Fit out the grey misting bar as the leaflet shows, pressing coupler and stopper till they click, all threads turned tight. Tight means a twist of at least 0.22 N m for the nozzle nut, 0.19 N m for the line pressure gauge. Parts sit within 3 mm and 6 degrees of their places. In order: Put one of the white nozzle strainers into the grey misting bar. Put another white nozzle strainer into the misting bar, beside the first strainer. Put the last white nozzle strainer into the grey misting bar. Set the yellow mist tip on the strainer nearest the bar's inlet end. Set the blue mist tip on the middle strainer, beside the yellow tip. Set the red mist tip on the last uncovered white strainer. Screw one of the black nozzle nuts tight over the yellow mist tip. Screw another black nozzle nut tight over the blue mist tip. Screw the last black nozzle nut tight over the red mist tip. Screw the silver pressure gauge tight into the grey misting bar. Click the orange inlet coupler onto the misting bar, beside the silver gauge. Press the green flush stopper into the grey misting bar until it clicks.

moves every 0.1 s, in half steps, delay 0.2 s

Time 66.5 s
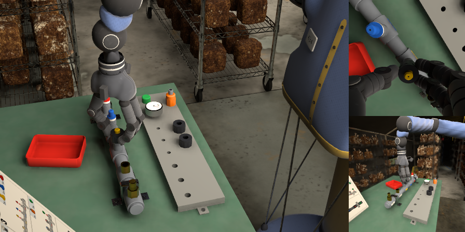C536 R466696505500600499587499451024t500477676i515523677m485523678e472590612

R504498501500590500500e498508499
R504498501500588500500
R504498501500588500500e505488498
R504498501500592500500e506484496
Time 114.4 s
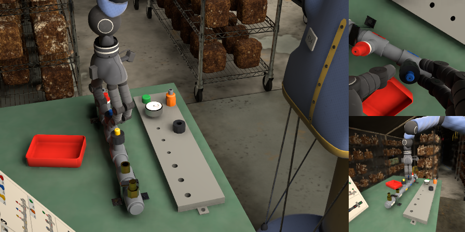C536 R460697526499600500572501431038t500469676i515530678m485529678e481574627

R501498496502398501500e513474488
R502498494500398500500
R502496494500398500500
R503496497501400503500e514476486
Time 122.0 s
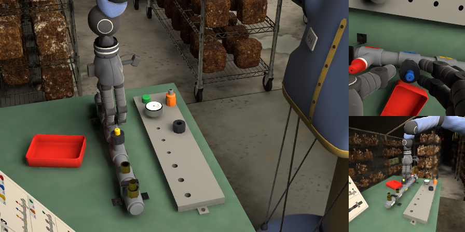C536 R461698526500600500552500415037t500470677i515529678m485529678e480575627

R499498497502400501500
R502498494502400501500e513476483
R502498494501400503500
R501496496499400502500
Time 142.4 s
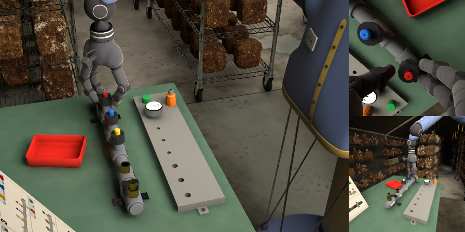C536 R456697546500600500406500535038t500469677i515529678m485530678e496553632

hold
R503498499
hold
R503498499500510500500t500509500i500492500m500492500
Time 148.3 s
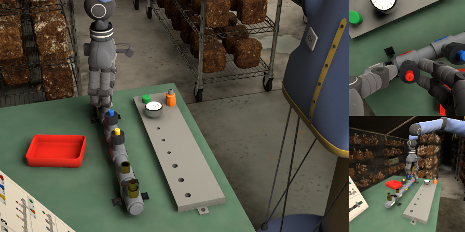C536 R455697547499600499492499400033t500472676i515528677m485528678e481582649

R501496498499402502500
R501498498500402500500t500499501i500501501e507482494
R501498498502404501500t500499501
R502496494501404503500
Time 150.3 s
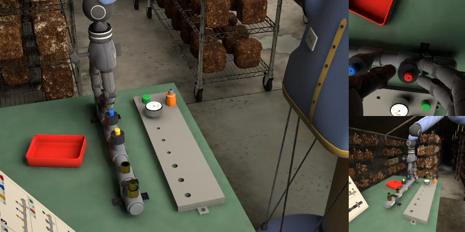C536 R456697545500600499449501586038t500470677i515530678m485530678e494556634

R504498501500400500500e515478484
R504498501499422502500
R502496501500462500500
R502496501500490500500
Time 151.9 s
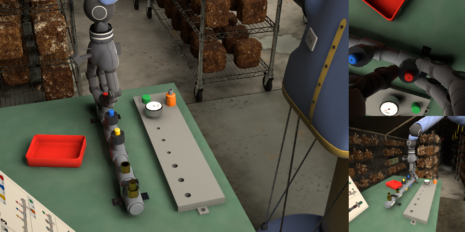C536 R456697545500600500455500589024t500477676i515524678m485523677e492559636

R500496500500600500500e484528515
R499496502500600500500
R499496502500602500500e486526514
R499496502500602500500
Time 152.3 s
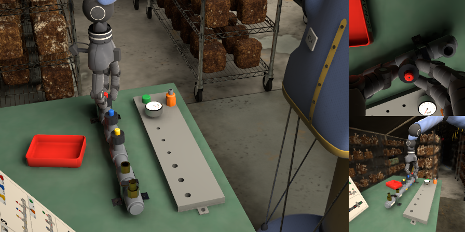C536 R455697545500600500537500593024t500477676i515523678m485523677e488566640

R499496502500602500500
R500496504500600500500e488526515
R500496504500602500500
R502496505500602500500e491524514
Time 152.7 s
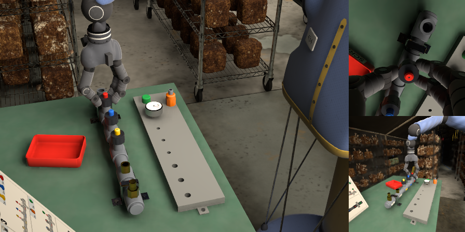C536 R455697545500600500586499551024t500477676i515523678m485523677e486570642

R502496505500602500500
R502496505500600500500
R505496504500600500500e489524511
R505496504500598500500
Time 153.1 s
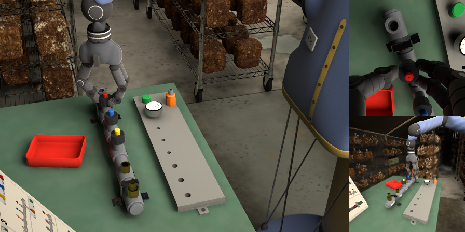C536 R454697545500600500598500480024t500477676i515523678m485523677e484575645

R505496504501596498500e492522510
R505496504501598498500
R507496503500598500500e493522508
R507496503500596500500e493520508
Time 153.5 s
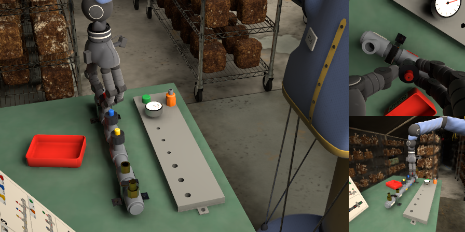C536 R455697546501600499560499420024t500477676i515523678m485523677e482580647

R508496501500596500500e492520505
R506496500500596500500e490522503
R506496500501596498500
R507496498501598498500e492520504
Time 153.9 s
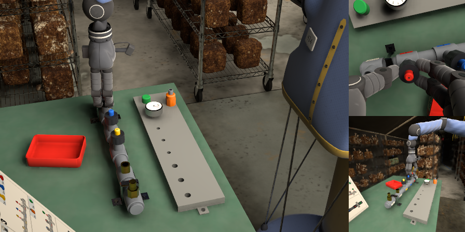C536 R455697546500600499484499401024t500477676i515524678m485523677e480584649

R507496498500596500500
R507496498500596500500
R505496498501596498500e492518499
R505496498501588498500
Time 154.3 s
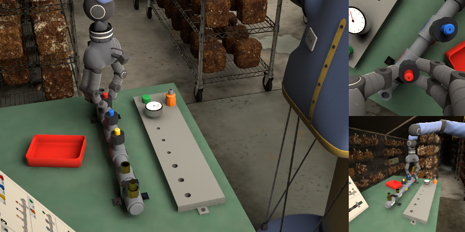C536 R456698546500600499429499430024t500477676i515524678m485523677e479587650

R505496498502552501500
R504496500500518500500
hold
hold
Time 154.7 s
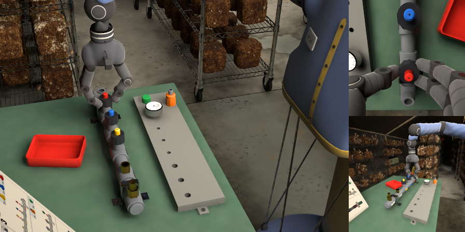C536 R456698546500600500402500480024t500477676i515524678m485523677e478590650

R503498499500500500500
hold
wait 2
R503496499502504501500t500520492i500483494m500484495e494518500
R504496500503506499500t500508497i500493498m500494498e491524501
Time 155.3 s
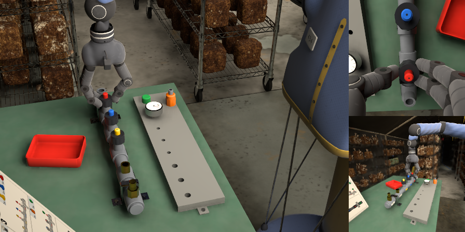C536 R456698546500600499402500481024t500477676i515524678m485523677e478591650

R503496499501492498500t500499500i500501500m500501500e501492496
R503496499500468500500t500498500i500502500m500502500e517448489
R504496500501442503500t500497500i500503500m500503500e522438487
R504496501501422503500t500497500i500503500m500504500
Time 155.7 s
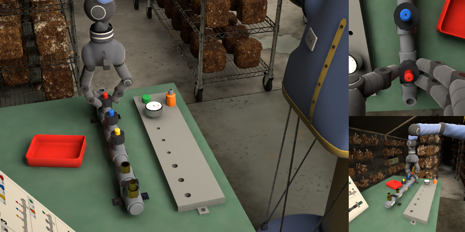C536 R456698546500600500402500481026t500476676i515525678m485524677e477592650

R501496503500410500500t500497500e510480497
R499498502500406500500
R500496500501404503500i500501500e508482496
R500496500501404503500t500499500
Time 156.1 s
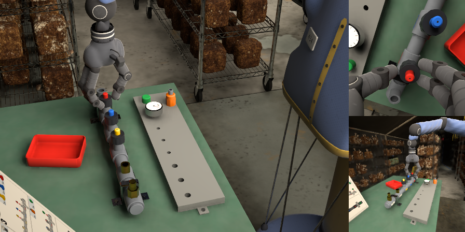C536 R456697546500600500431500428034t500472676i515529678m485528678e481581648

R501496498502402501500t500499500e507484494
R499498497502404501500t500498500
R499498497499400502500e508482495
R501496498499402502500m500501500e503496503
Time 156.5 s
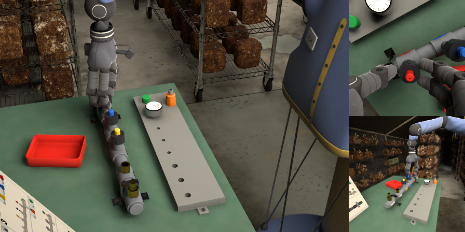C536 R455697547499600500485500401036t500471676i515529678m485529678e483578647

R501496498501408503500
R501498498502410501500t500500501
R501496498502406501500
R501496496499402502500e508482495
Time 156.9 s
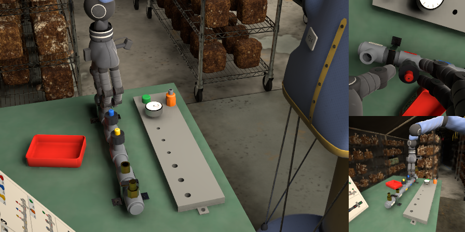C536 R455697546499600499553500415038t500469676i515529678m485529678e484575646

R501498496499400502500
R501498496501400503500
R501496496501400503500e509480486
R502496494501400503500
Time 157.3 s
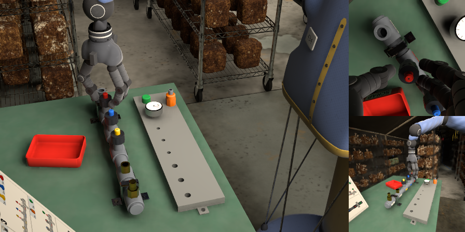C536 R455697546499600498596500471038t500469677i515529678m485530678e485571645

R503496497500424500500
R503496499500466500500
hold
hold
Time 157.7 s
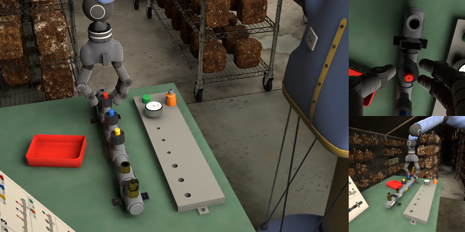C536 R455697545500600499593501537038t500469677i515529678m485530678e487567642

R503498499500508500500t500506500i500494500m500496501
R503498499500518500500t500512500i500488500m500489501e498504499
R503498499500532500500t500506500i500493500m500489500
R503498499500546500500i500498499m500498499
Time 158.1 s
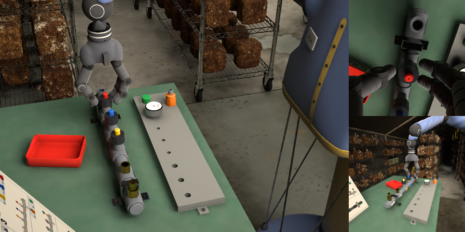C536 R454697545500600498592501539035t500471677i515528678m485529678e487567642

R502498501501568498500t500511495i500492496m500493496
R502498501501590498500t500521491i500484494m500485494e488524510
R504498501499598497500t500528487i500479492m500479492
R504496501498598499500t500526488i500479492m500479492e489526513
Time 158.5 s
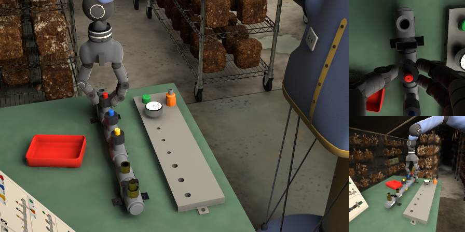C536 R454697546500600499600500505026t500476677i515524678m485525678e486570643

R504496501501598498500i500479492m500479492
R504496500501598498500e489522507
R504496500501596498500
R504496500500598500500e490524509
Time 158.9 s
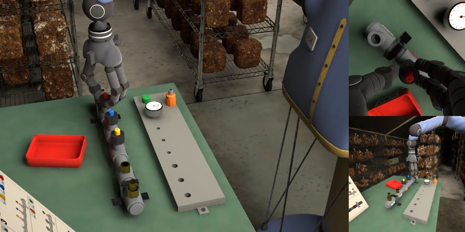C536 R455698546500600499578499437024t500478676i515523678m485524678e484574646

R504496500499598497500
R504496500499596497500e492522510
R504496500501598498500
R504496500500590500500
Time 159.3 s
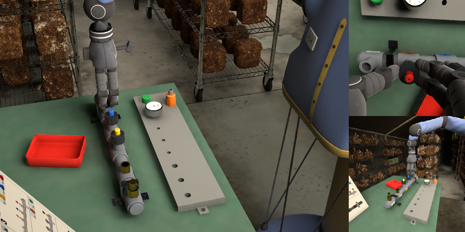C536 R455698546500600499518499402024t500478676i515523678m485524678e482579648

R503496499500578500500e496510505
R503496499501562498500e508480495
R503496499501552498500e509478493
R502496501500536500500
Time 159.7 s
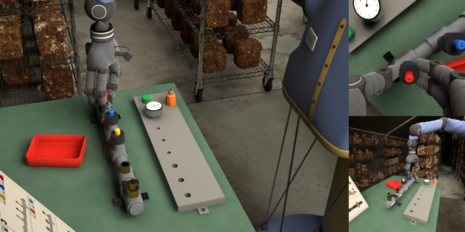C536 R456698546500600499450499413024t500478676i515523678m485525678e482580648

hold
R499496502500506500500
hold
Rt500524490
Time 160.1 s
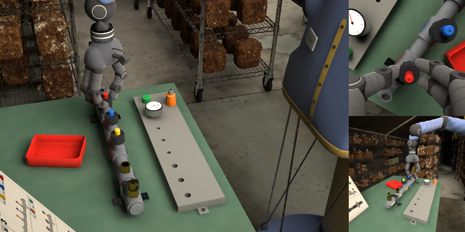C536 R456698546500600498434499425024t500478676i515523678m485525678e482580648

R499494502t500512496i500490497m500489497
Rt500499500i500501500m500500501
R501492503t500498500i500502500m500501500
R502492501t500498500i500502500m500503500
R503488499t500497499i500502499m500503499
R503480499t500491500i500507499m500508499
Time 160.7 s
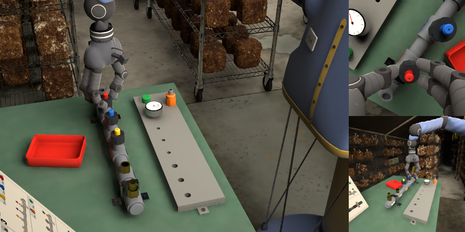C536 R456697546500600498434499425028t500476676i515526679m485527679e482579648

R503470499t500487500i500513499m500510499
R503462499i500511500m500507500
R505464498500492500500i500505500e510482502
R507476498500480500500e508484501
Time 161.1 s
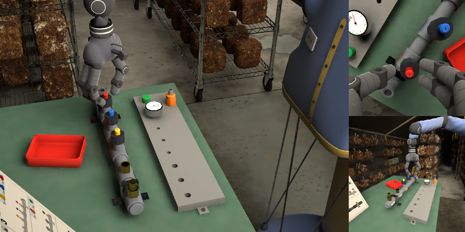C536 R456693546500600498433499426048t500465676i515536678m485535678e484577649

R513486500502460501500m500501500e508484501
R516492504501438503500e507488503
R520494503501418503500e509486504
R524494505501402503500e513482505
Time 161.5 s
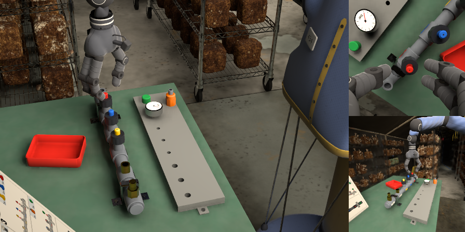C536 R457689547500600498445499416053t500462676i515538678m485537678e486573649

R528496504501396503500e513480505
R528498504502394501500e511482504
R528498506502394501500e513482505
R529502507502394501500e512484507
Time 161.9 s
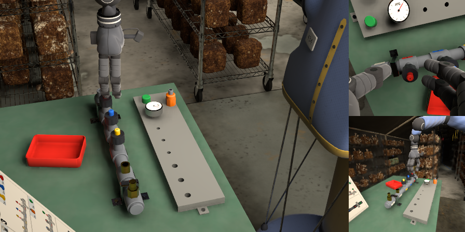C536 R462688548499600499519499402054t500462676i515538678m485538678e489568650

R530502505499394502500e512484507
R530502505499394502500e511484504
R530502505501396503500e511486504
R529504507502394501500e510486502
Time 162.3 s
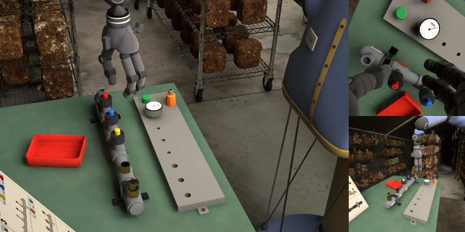C536 R468689549500600498583499444054t500462676i515538678m485538678e492563650

R528504506502394501500e510488502
R528506504502394501500e508488501
R528506504499394502500e510488502
R529506507499394502500e511488504
